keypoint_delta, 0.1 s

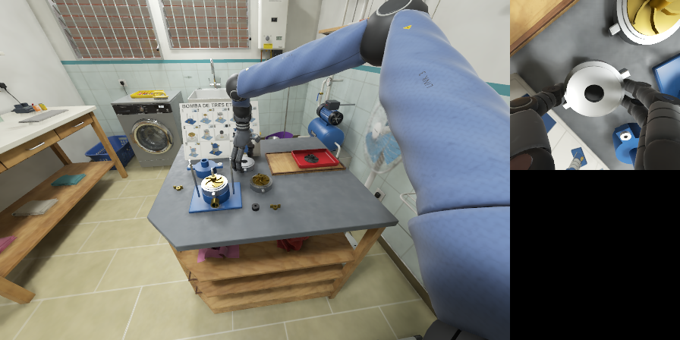R -55 464 705, -1 100 0, -47 -1 -89, 91, tips 0 -60 176, 15 55 178, -15 53 178. Base. Head -12 36. Camera 507, 0 59 81, 100 0 0

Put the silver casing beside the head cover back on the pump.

R495460488493501487506501514t500522498i500482499m500482498 B500500500 E500500
